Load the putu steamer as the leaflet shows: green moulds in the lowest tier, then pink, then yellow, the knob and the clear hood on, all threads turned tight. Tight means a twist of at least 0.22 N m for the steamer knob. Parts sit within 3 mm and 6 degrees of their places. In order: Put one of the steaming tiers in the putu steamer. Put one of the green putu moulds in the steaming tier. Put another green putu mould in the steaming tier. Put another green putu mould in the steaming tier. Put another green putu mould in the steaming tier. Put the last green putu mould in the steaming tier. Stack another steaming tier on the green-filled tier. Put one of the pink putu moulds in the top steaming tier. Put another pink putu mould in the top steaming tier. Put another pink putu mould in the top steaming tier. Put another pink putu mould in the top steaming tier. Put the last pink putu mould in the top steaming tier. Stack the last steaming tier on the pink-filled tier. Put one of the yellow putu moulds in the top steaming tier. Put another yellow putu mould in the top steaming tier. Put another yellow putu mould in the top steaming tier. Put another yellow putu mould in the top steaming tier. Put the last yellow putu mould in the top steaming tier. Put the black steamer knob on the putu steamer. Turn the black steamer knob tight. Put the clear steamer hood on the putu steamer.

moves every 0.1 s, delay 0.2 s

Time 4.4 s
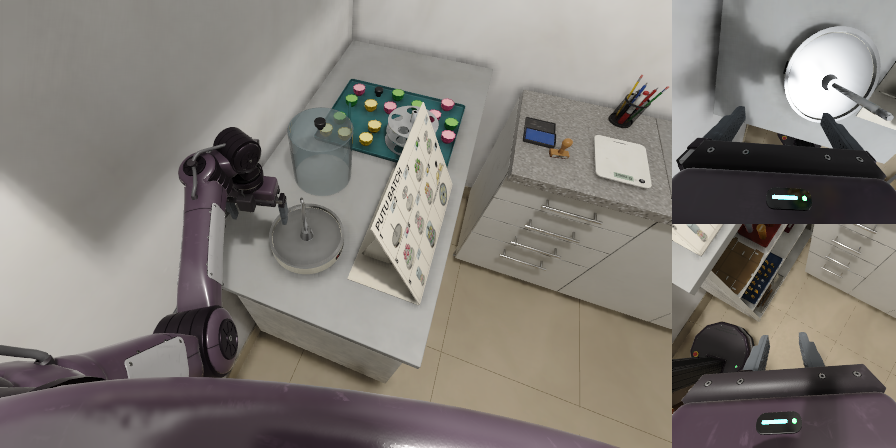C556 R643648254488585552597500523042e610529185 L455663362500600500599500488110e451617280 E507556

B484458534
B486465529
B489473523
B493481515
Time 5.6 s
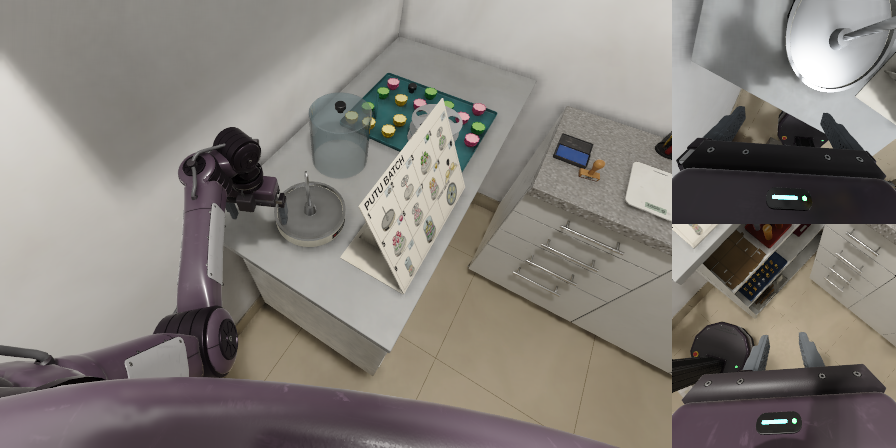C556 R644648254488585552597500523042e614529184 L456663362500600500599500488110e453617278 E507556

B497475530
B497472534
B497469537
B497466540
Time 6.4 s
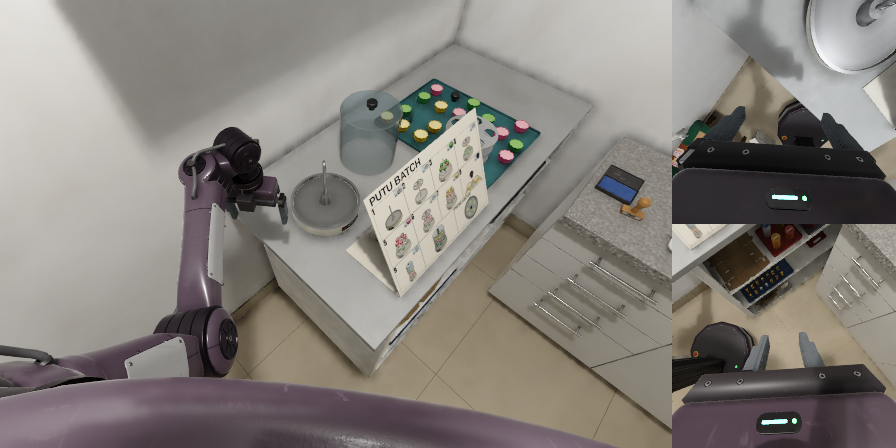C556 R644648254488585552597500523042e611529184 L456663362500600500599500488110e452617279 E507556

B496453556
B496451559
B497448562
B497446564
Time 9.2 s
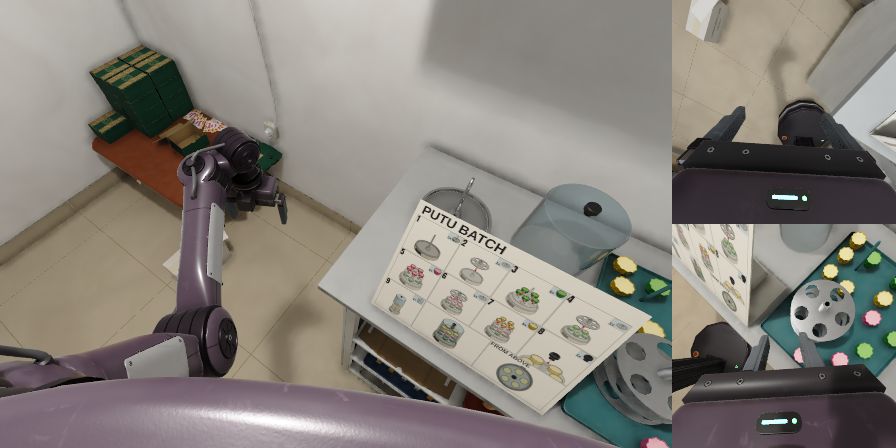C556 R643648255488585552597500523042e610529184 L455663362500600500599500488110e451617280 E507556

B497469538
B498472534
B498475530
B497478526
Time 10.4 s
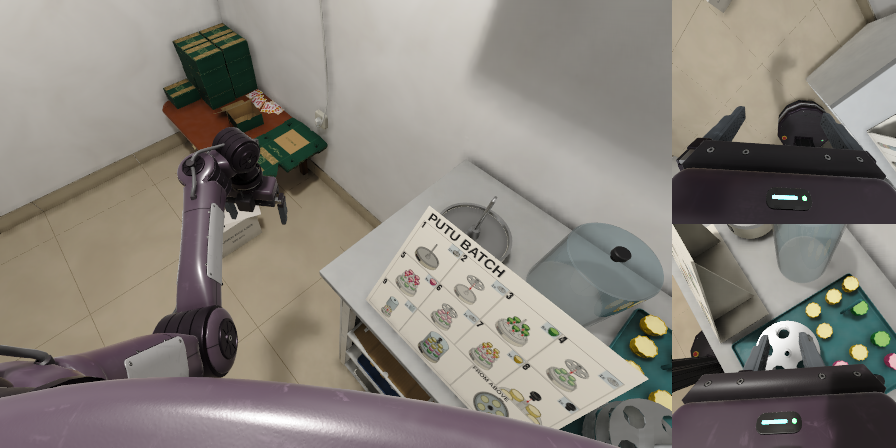C556 R643648254488585552597500523042e613529185 L455663362500600500599500488110e452617278 E507556

hold
hold
hold
hold
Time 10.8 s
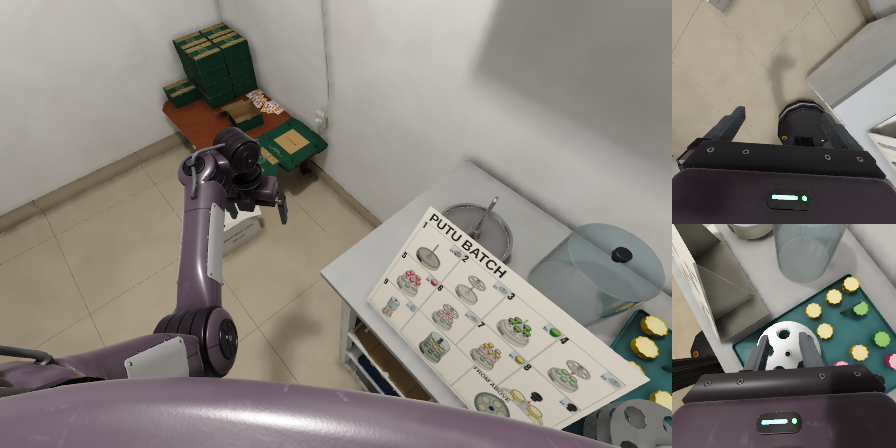C556 R643648254488585552597500523042e614529185 L455663362500600500599500488110e453617278 E507556

hold
hold
R499503499e501505501 L499504499e500504501
R499511499e501513501 L499511499e500512501
R499519499e501520501 L499519499e499518501
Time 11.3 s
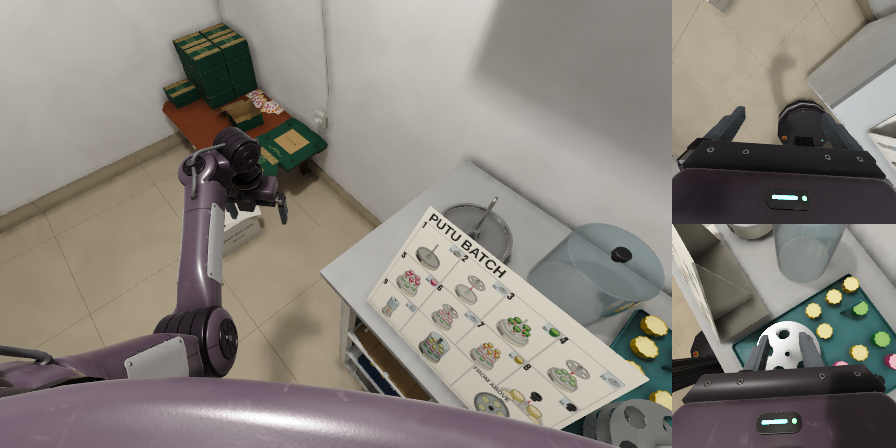C556 R643648254488585552597500523042e613529185 L455663362500600500599500488110e453617278 E507556

R499523499e502523502 L499523499e497520500
R499523499e503523502 L499524499e497520500
R499521499e502522502 L499522499e498520501
R499517499e500520500 L499517499e501520501
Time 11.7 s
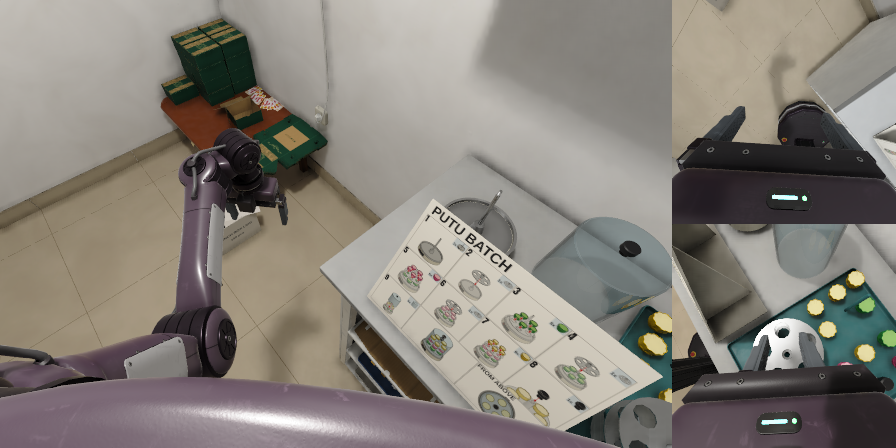C556 R643649254488585552597500523042e614531186 L455664362500600500599500488110e452618278 E507556

R499510499e498515498 L499510499e504517502
hold
hold
hold
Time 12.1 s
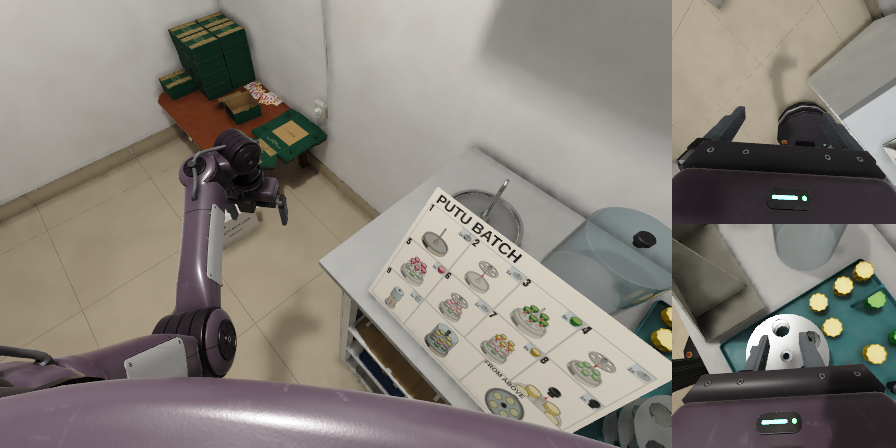C556 R643648254488585552597500523042e614530185 L455663362500600500599500488110e453617278 E507556

L498501499
hold
E496499
E478497
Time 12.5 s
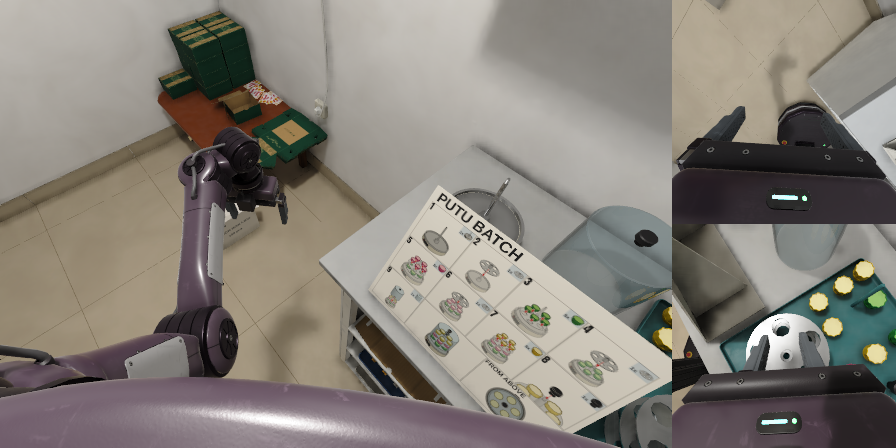C556 R643648254488585552597500523042e613529185 L455663362500600500599500488110e453617278 E507556

E450492
E417487
E388482
R499500499 E366479
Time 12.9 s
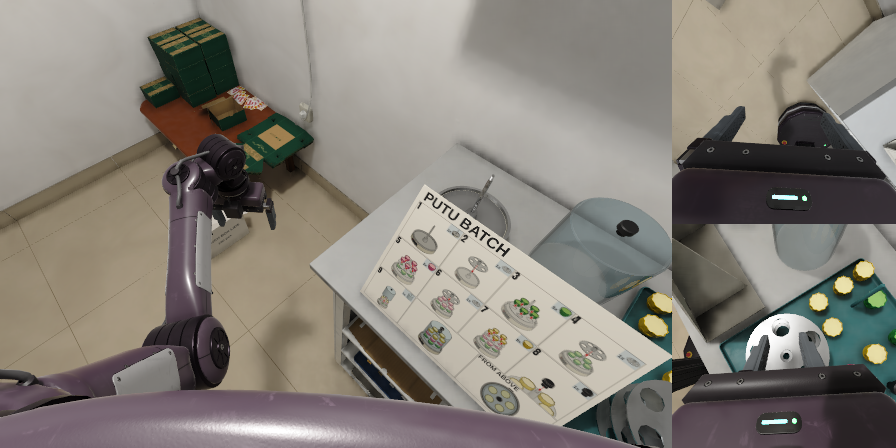C555 R641648266483585551595500531042e617530195 L444663357500600500600500496110e449617273 E502556

E354477
E352477
E361478
E381481
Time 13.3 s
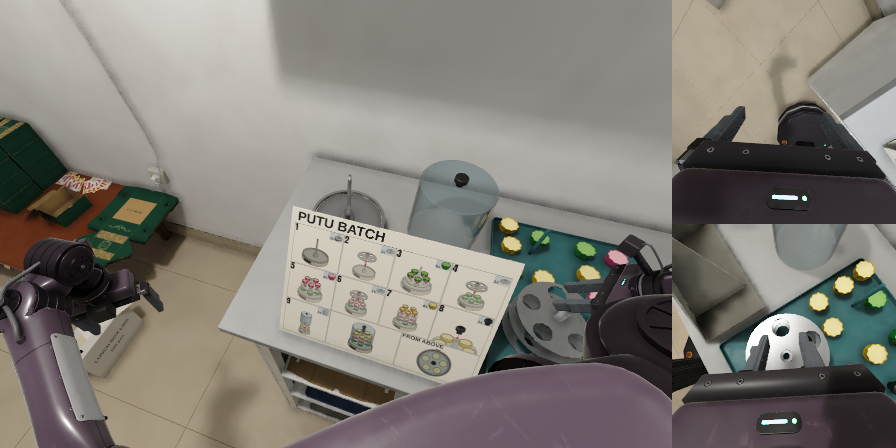C550 R603650333459585534565500576042e620531260 L388665309500600500587500549110e435619239 E471551

E410486
E444491
hold
hold
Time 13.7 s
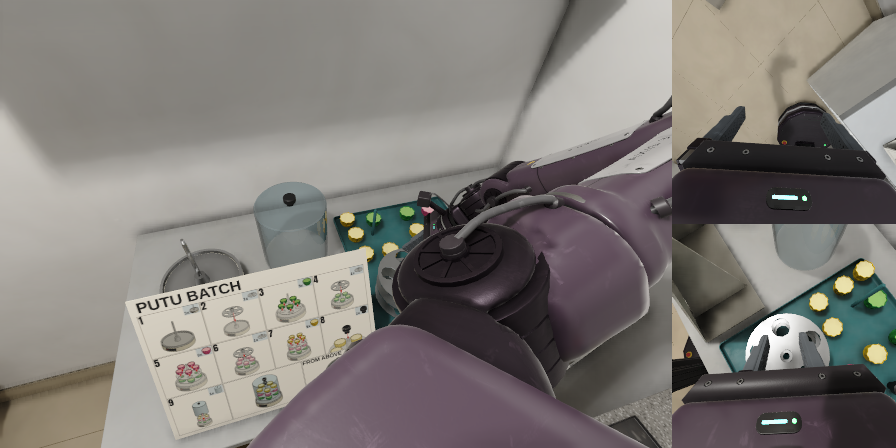C545 R534652370447585508515500599042e587533317 L364666236500600500549500587110e441620202 E439546

hold
hold
hold
hold
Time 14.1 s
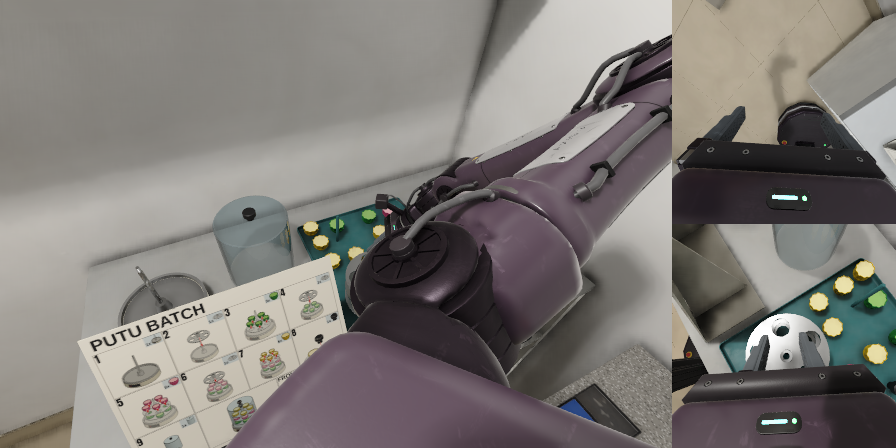C544 R521652373447585503506500600042e578533325 L364667223500600500540500592110e444621197 E434545

R505503498
R510509498
R511516498
R510521498
R507518499
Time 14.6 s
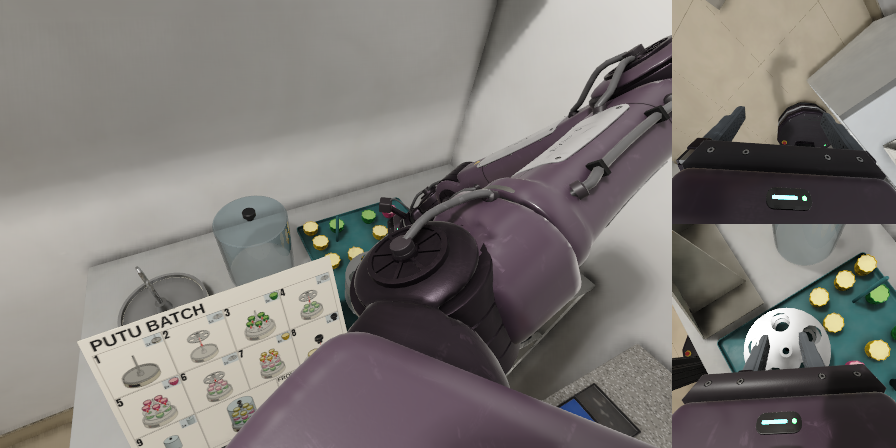C544 R523655373447585503506500600042e578534325 L364667223500600500540500592110e444621197 E434545

R503513499
R500506498
hold
hold
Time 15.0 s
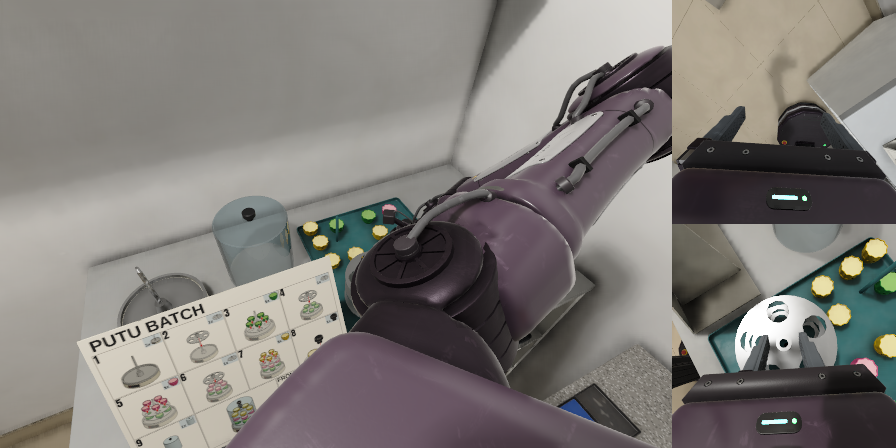C544 R525663372447585503506500600042e577538329 L364667223500600500540500592110e444621196 E434545

R501499499501500500472
hold
hold
hold
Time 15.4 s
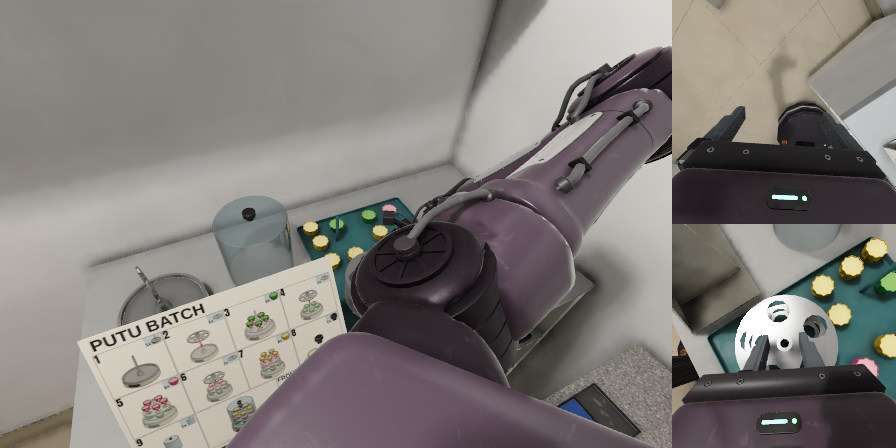C544 R525663372447585503506500600042e577539329 L364667223500600500540500592110e444621197 E434545

hold
hold
hold
hold
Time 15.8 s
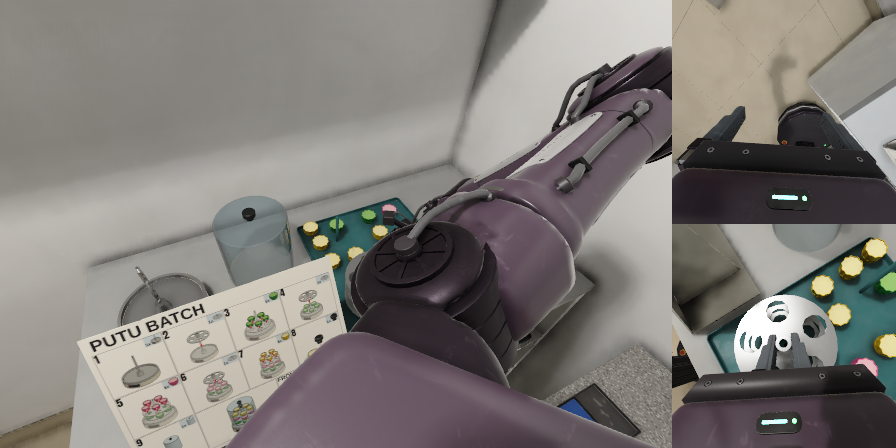C544 R525663372447585503506500600020e577539329 L364667223500600500540500592110e444621197 E434545

R501498499500500500493
R500490499500500500504
R498479499
R492468499e505485487
R483460501e504484486
R472461503e500487492
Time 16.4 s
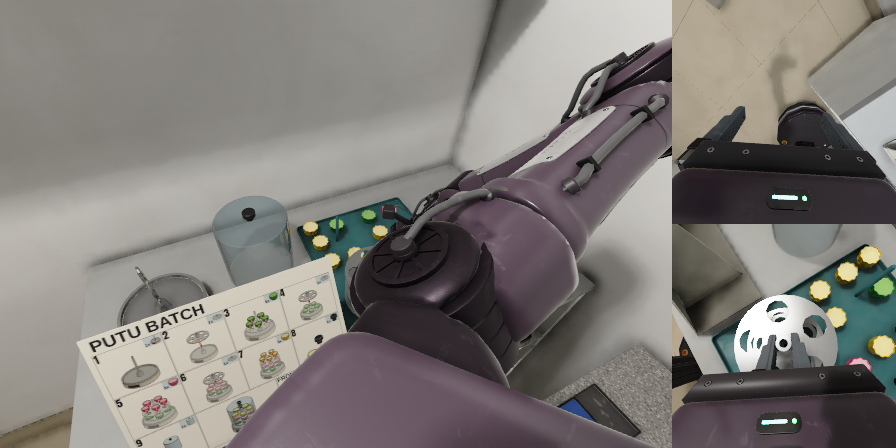C544 R525657372447585503506500600020e577536327 L364667223500600500540500592110e444621196 E434545

R463467503e497493500
R457472503e496498505
R455476503e494503510
R454479501e491505514
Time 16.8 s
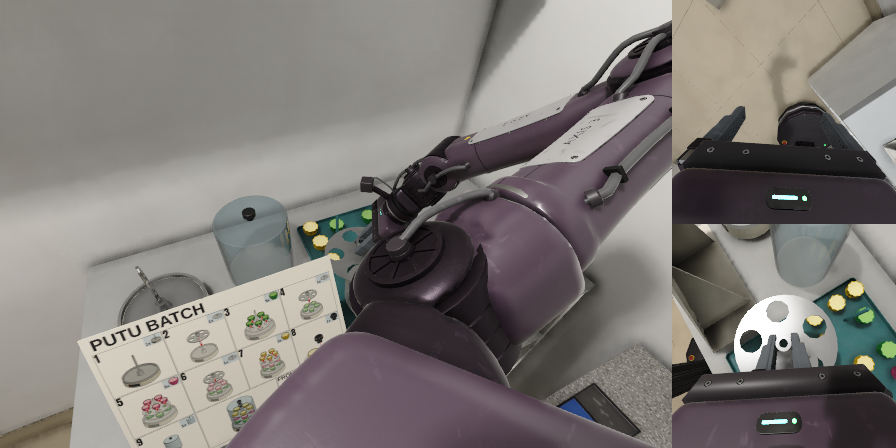C544 R511641374447585503506500600020e578530323 L364667223500600500540500592110e444621197 E434545

R452481499e490509517
R452483497e489512519
R451484496e486514522
R451485494e484515523
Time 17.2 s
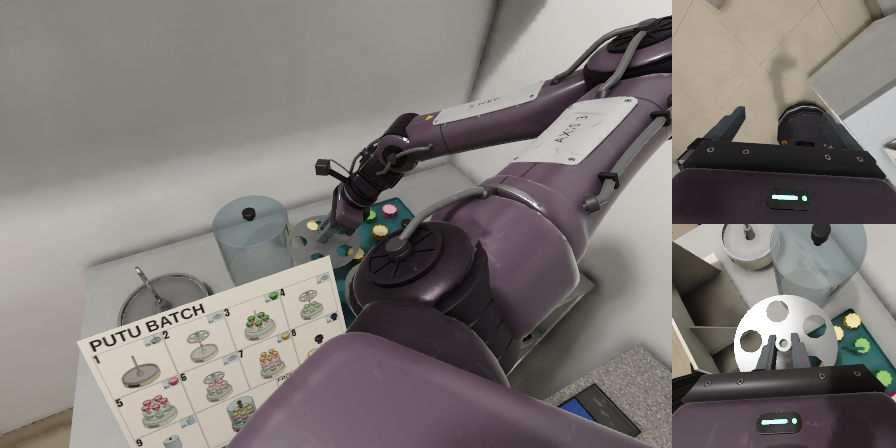C544 R489632375447585503506500600020e575531328 L364667223500600500540500592110e444621197 E434545

R451486493
R452486492
R452486491
R452486490
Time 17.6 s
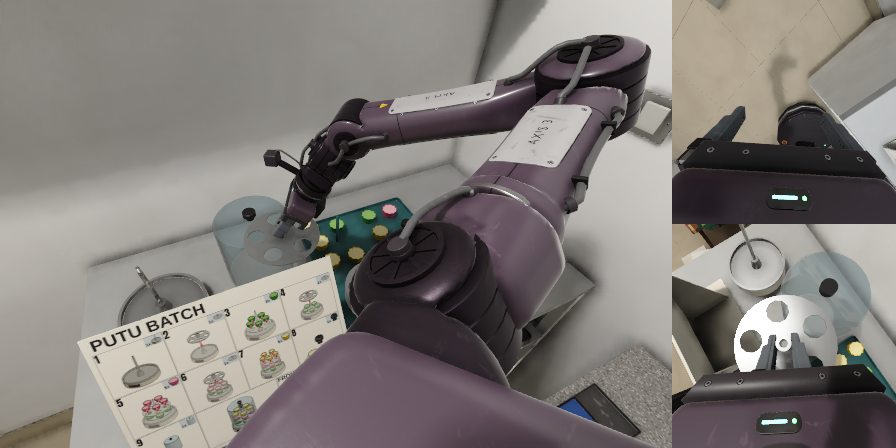C544 R467626373447585503506500600020e569538337 L364667223500600500540500592110e445621196 E434545

R452485489500499500500
R452485488
R452485488
R453486487
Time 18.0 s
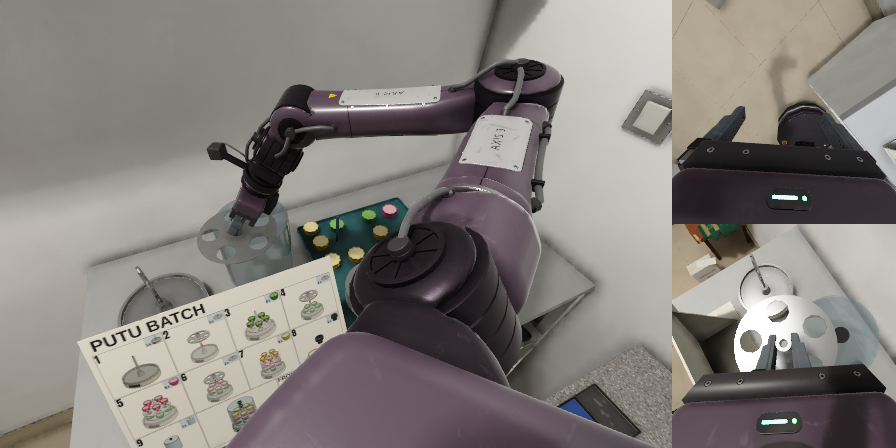C544 R445621369447585502505500600020e556547348 L364667223500600500540500592110e445621196 E434545

R453488487501499500500
R452491486501498501500
R451496486e447518506
R453505486500499500500e447515502
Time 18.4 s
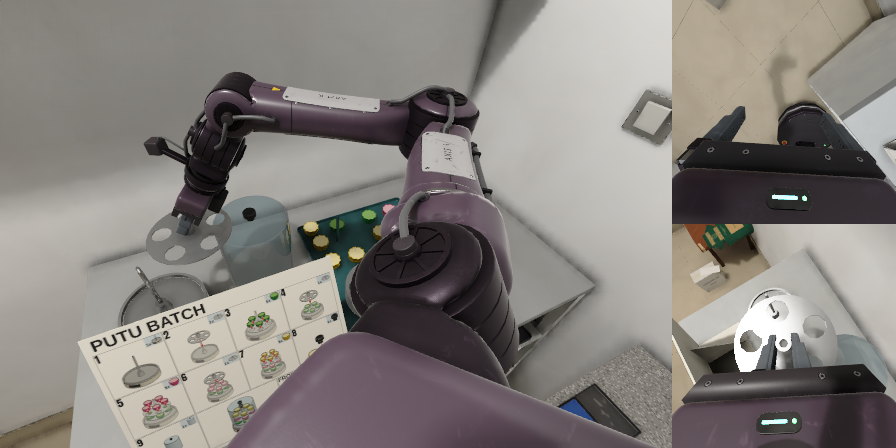C544 R424616364447585502503500600020e537559356 L365667223500600500540500592110e445621196 E434545

R456513486500498500500e451515498
R463523488e463513496
R473531491500499501500e471515494
R486528495e484514495
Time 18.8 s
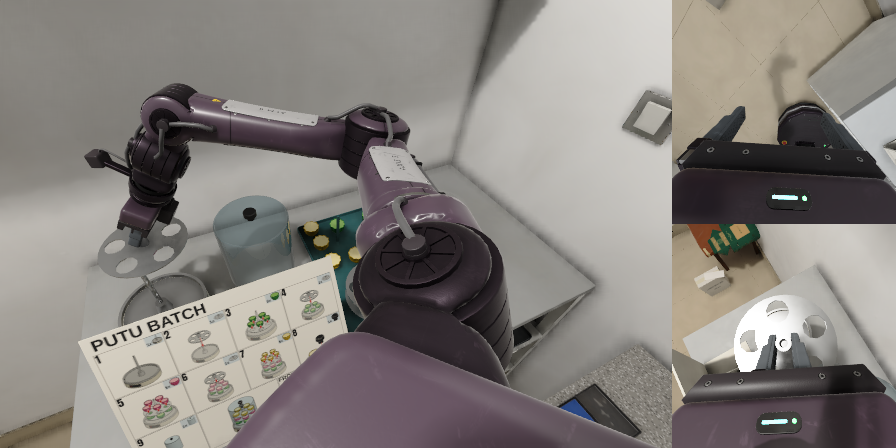C544 R403620358447585500501500600020e516566357 L365667223500600500540500592110e446621197 E434545

R497520497e492509497
R501509499e496503499
R502502499
hold
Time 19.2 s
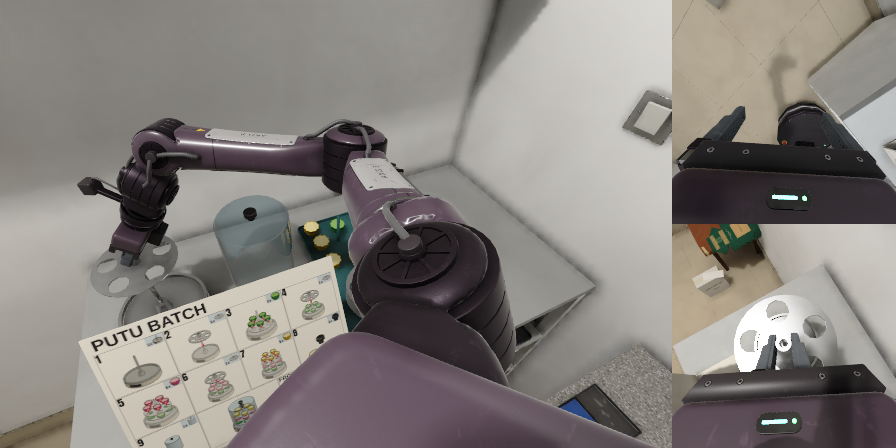C544 R397631356447585500500500600020e509571355 L365667223500600500540500592110e446621197 E434545

hold
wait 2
R501498498
R501497497
hold
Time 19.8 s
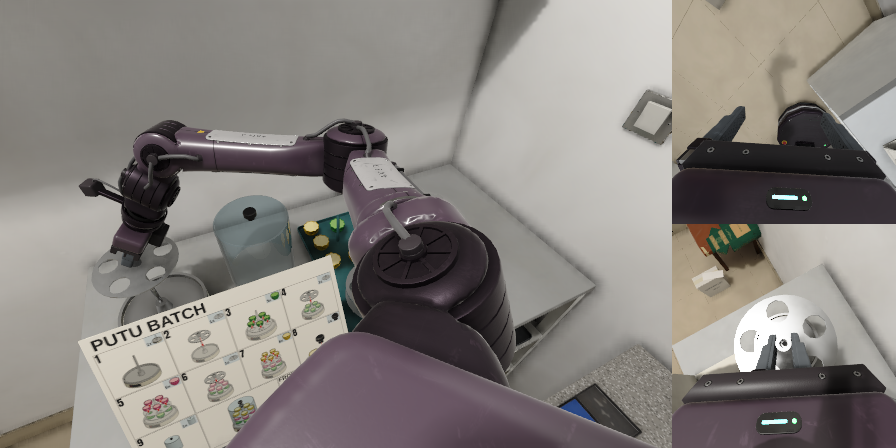C544 R397631356447585500500500600020e509571355 L365667223500600500540500592110e446621197 E434545

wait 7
R501499498
R500501498501499500500
R499503499
R499504499
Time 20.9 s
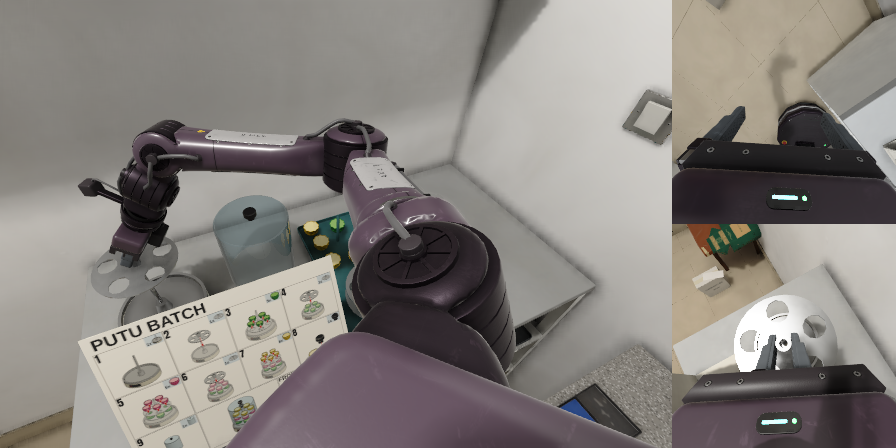C544 R397631356447585500500500600020e509571355 L365667223500600500540500592110e446621197 E434545

R501504499
R501504499
R501504498
R501504498
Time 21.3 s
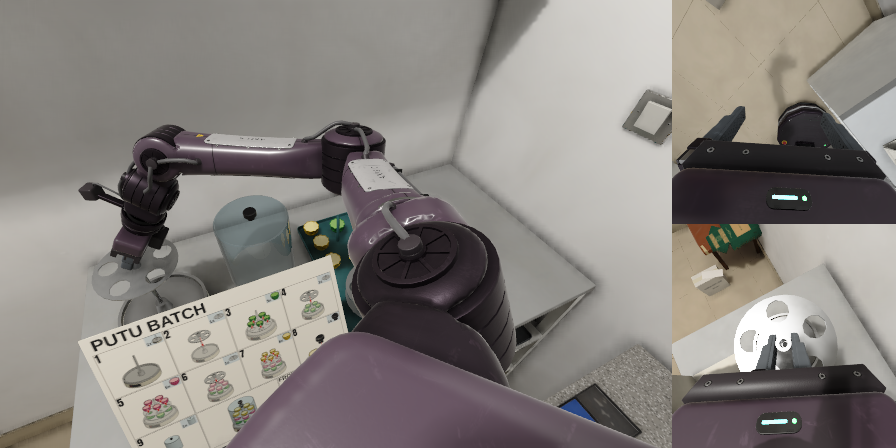C544 R397633356447585500499500600020e509571355 L365667223500600500540500592110e446621197 E434545

R501504498
R501504498
R501504498
R501504499
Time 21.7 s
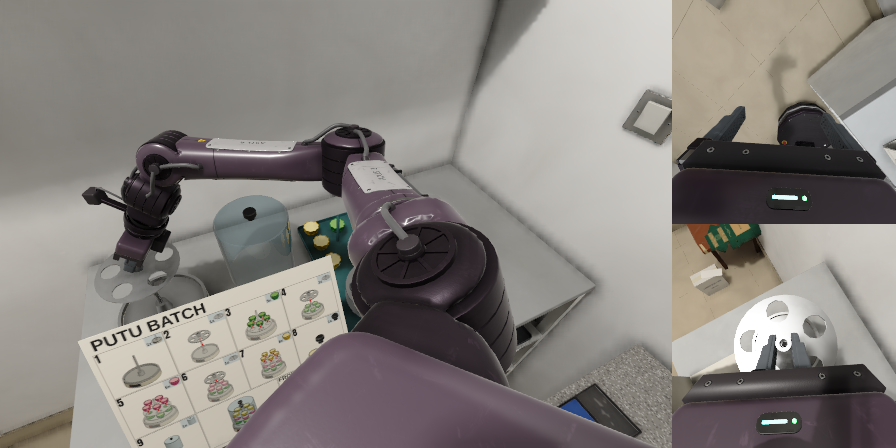C544 R397635356447585500499499600020e508572355 L365667223500600500540500592110e446621197 E434545

R501504499
hold
R501499498500500500500
hold
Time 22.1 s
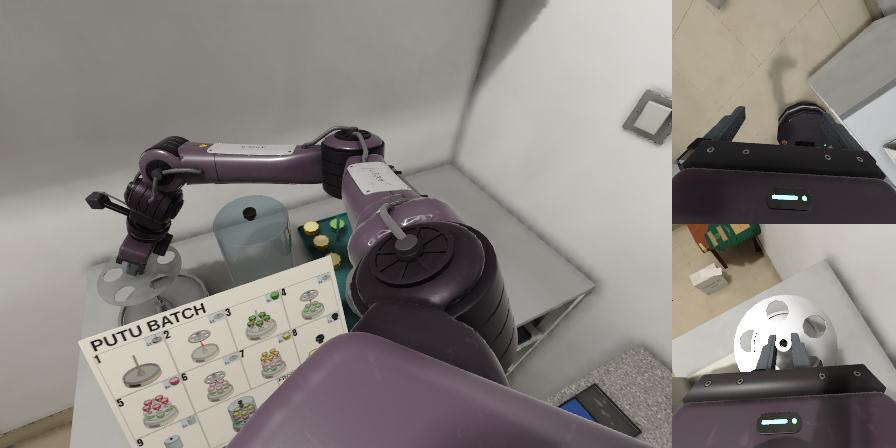C544 R397638356447585500499500600020e509573354 L365667223500600500540500592110e446621197 E434545

hold
R501507499
R501517499
R501524498
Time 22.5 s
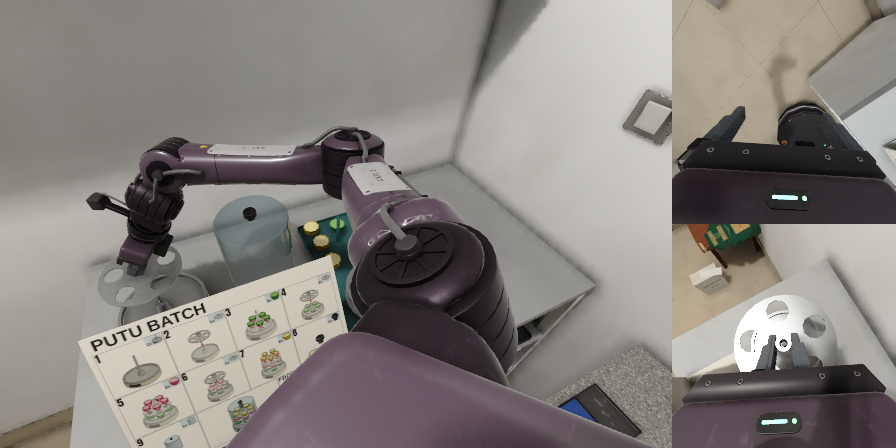C544 R397638356447585500499500600020e509573354 L365667223500600500540500592110e446621197 E434545

R501526498
R501527499
R501527499
R501527498
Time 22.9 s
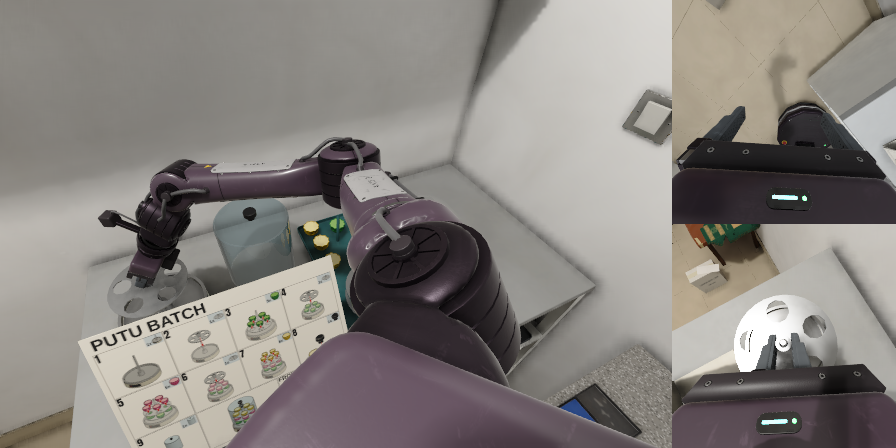C544 R397650356447585500499500600020e508576353 L365667223500600500540500592110e446621197 E434545

R501526499
R501523499
R501517499500500500523
R501509498
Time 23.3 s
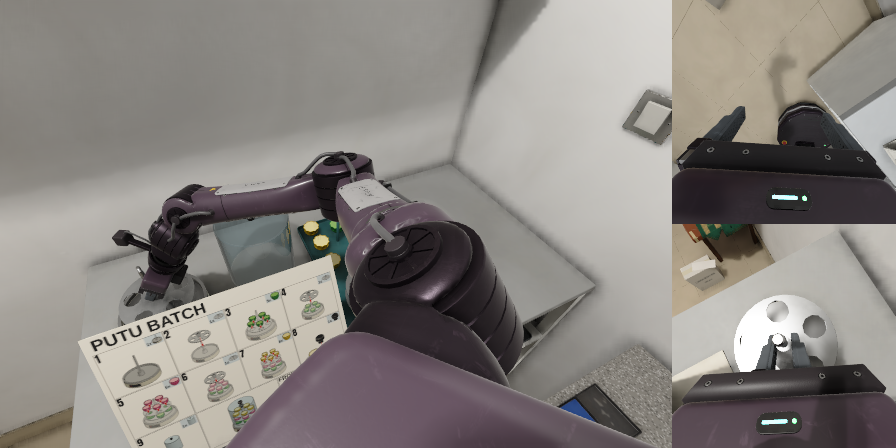C544 R397661356447585500499500600020e506581351 L365667223500600500540500592110e446621197 E434545

hold
hold
hold
hold
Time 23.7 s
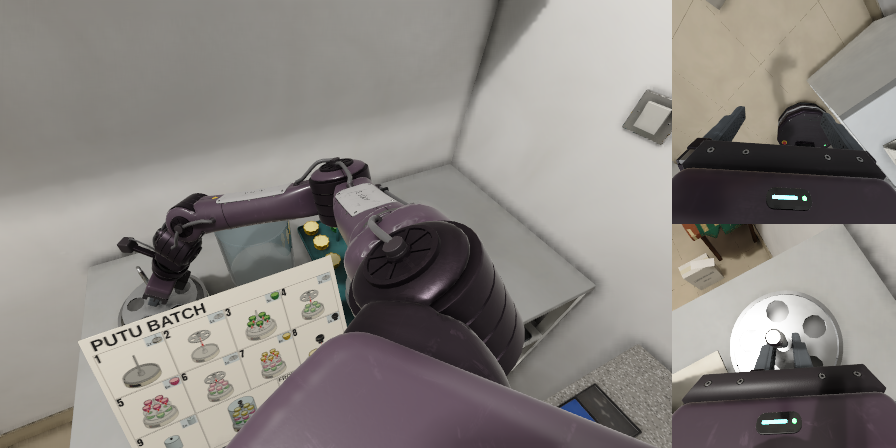C544 R397667356447585500499500600030e505583350 L365667223500600500540500592110e446621197 E434545

R501499499
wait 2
R501489499500500500518
R503478499
R509465500500499498500
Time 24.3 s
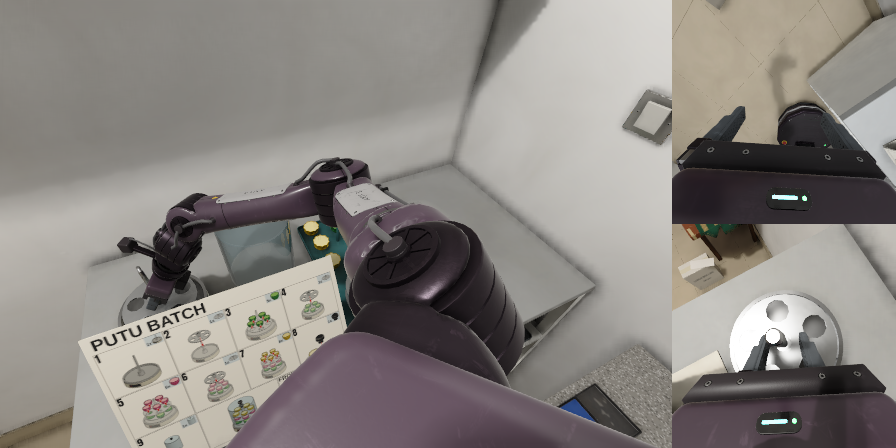C544 R397667356447585500499500600043e505583350 L365667223500600500540500592110e446621197 E434545

R516458503500498495500
R523456507500498493500
R529458510500499491500
R533461516500501491500
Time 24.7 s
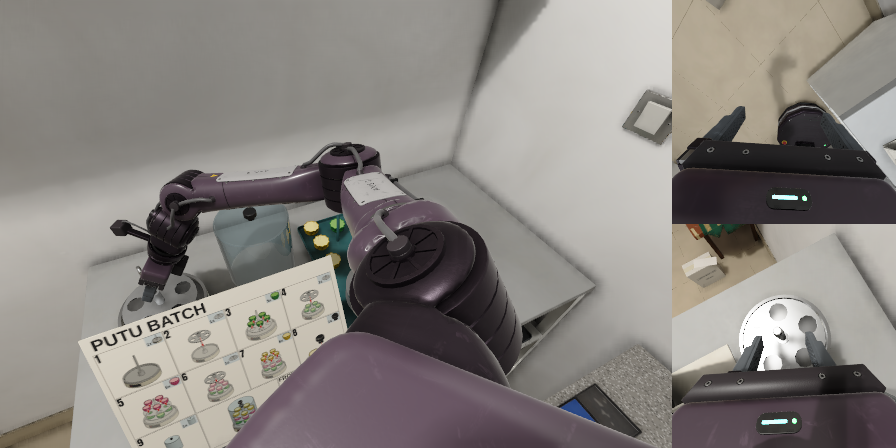C544 R400653357450587499498500600061e509577353 L365667223500600500540500592110e446621197 E434545

R535466522500504491500
R536472527500507491500
R536478532500509491500
R536484536499510491500
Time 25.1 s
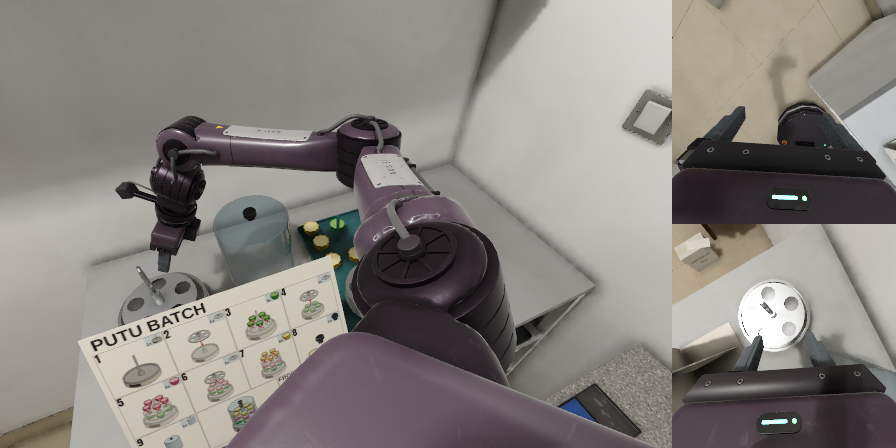C544 R414636365461592500500500600061e515568356 L365667223500600500540500592110e446621197 E434545

R536488538499512491500e500485502
R536491538499513491500e498482502
R537492539498514492500e499482501
R539494537498515493500e498484502
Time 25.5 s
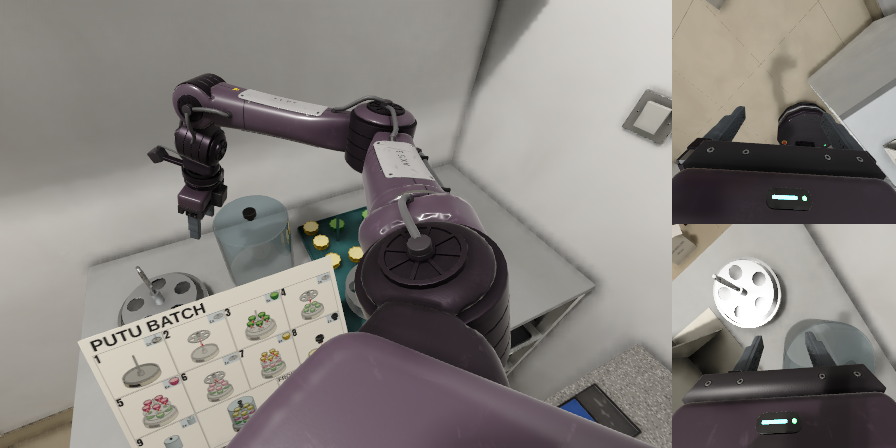C544 R430629381474597504516500599061e518562357 L365667223500600500540500592110e445621197 E434545

R540494535498515493500e498485501
R541495533498515494500e497485500 Le497498500
R542495531498515494500e497485499
R544497529498515495500e496487499
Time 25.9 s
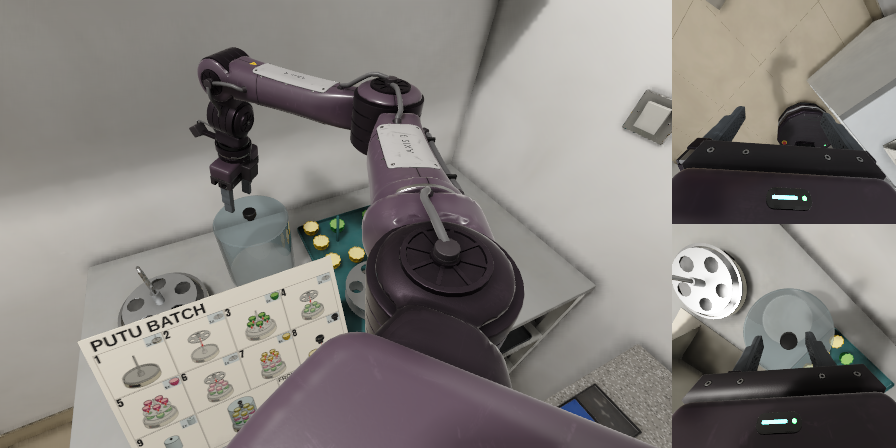C544 R447627398487599505538501593061e519555358 L365667222500600500540500592110e445621197 E434545

R544498528498514495500e494489499
R545500527498513496500e493491499
R545502525498512497500
R546506523499510497500
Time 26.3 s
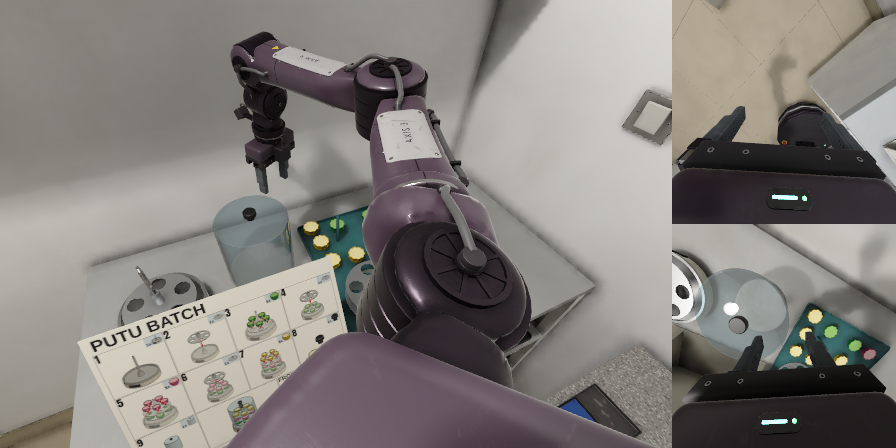C544 R463626411494600503556501583061e520549357 L365667222500600500540500592110e445621197 E434545

R545512521499508498500
R543519518499507498500
R540526515500505499500e478519499
R533532512e481524498 Le498499498
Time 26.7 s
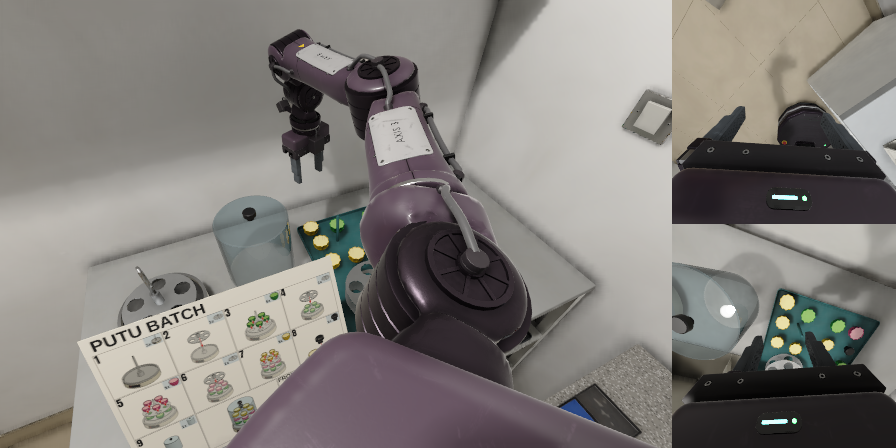C544 R486629424499600500570500571061e517550357 L365667222500600500540500592110e445621197 E434545

R526535508501501500500e487527497
R516528503e491524497
R507519499e495515498
R502510498e497507499
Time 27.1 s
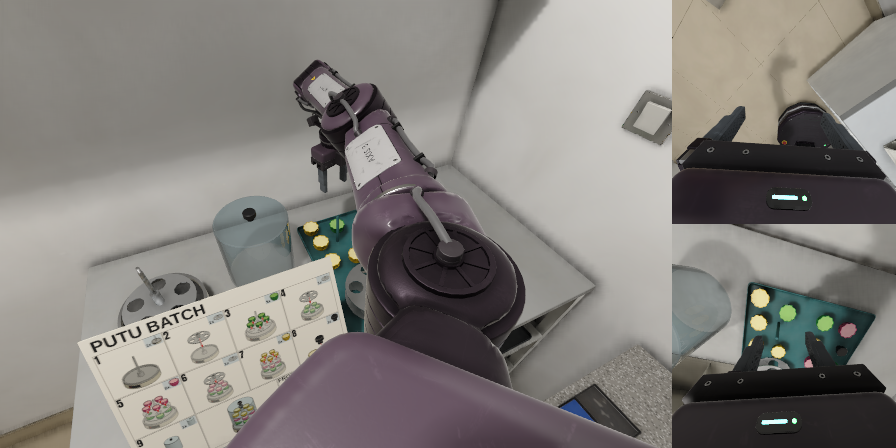C544 R499642430500600500573500568061e510560357 L365667222500600500540500592110e445621196 E434545

hold
hold
hold
hold
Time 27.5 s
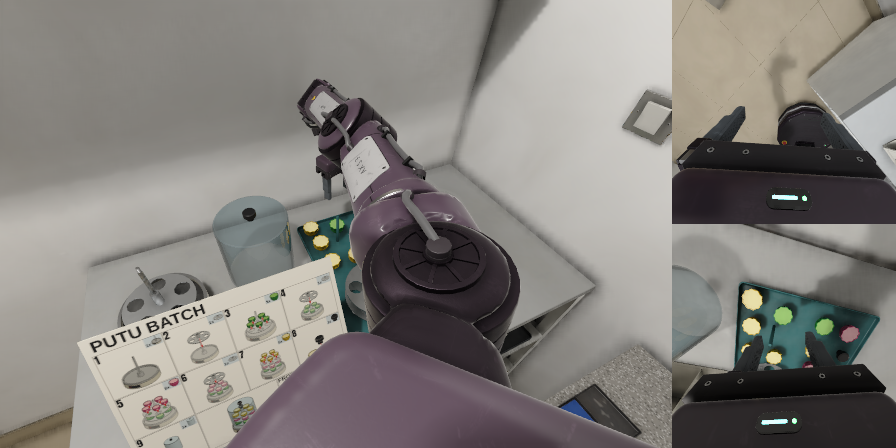C544 R502649431500600500574500568061e509563356 L365667222500600500540500592110e445621196 E434545

hold
R501498495
hold
hold
hold
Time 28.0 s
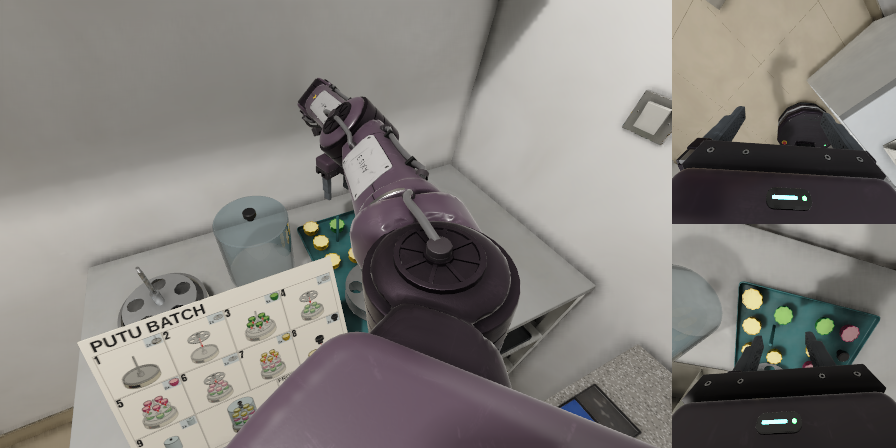C544 R502649431500600500574500568061e510563356 L365667222500600500540500592110e445621196 E434545

R501500496 L501501499
R501506496e497509499 L501507499e498507500
R501514496e497518499 L501515499e497516500
R501520497e497523499 L500521499e497520499
R501524497e496525499 L500525499e497520496
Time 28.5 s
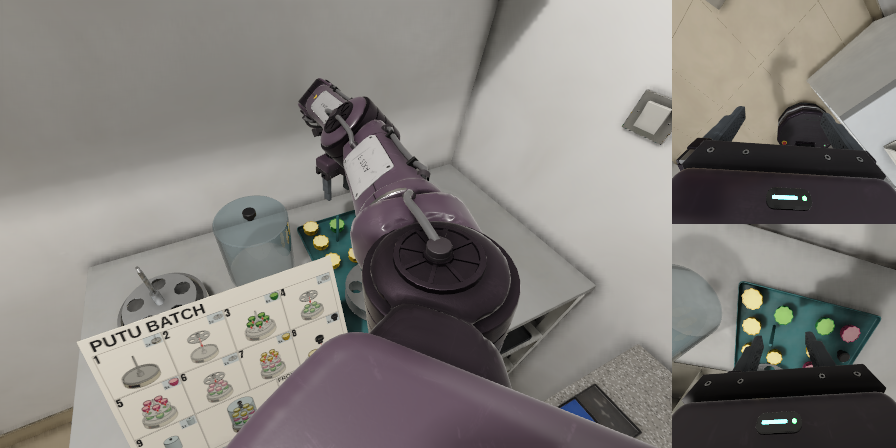C544 R502650431500600500574500568061e510564356 L365667222500600500540500592110e445622196 E434545

R500522497e496523499 L501522499e497519497
R500518497e497520499 L501518498e498518500
R501517496e498520500 L500518498e497518500
R501517496e498521500 L501519499e497519499
